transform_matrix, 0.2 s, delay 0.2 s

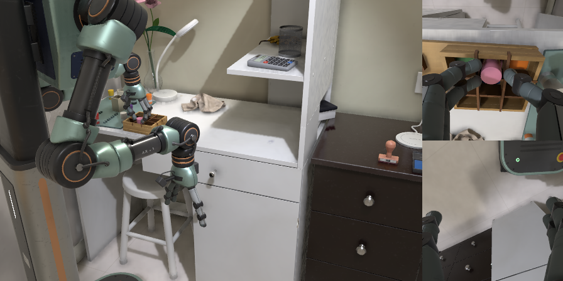R 204 -260 762, 0 0 -100, 0 100 0, 126, tips 0 -75 146, 12 74 147, -12 74 147. L 408 307 809, 11 5 -99, -42 91 0, 27, tips 0 23 145, 12 -22 146, -12 -21 146. Base. Camera -393 -1102 1462, 57 70 -43, 77 -64 -2
right matrix: -1.000 0.000 -0.001 0.204 0.000 1.000 0.000 -0.260 0.001 0.000 -1.000 0.762; gripper: 0.126; thumb: 0.000 -0.075 0.146; index: 0.012 0.074 0.147; middle: -0.012 0.074 0.147
left matrix: -0.901 -0.418 0.111 0.408 -0.416 0.908 0.046 0.307 -0.120 -0.005 -0.993 0.809; gripper: 0.027; thumb: 0.000 0.023 0.145; index: 0.012 -0.022 0.146; middle: -0.012 -0.021 0.146
base: 0.000 0.000 0.000

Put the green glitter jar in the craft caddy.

left matrix: -0.895 -0.434 0.101 0.411 -0.432 0.901 0.045 0.315 -0.111 -0.004 -0.994 0.827; gripper: 0.034; thumb: 0.000 0.027 0.145; index: 0.012 -0.025 0.146; middle: -0.012 -0.025 0.146
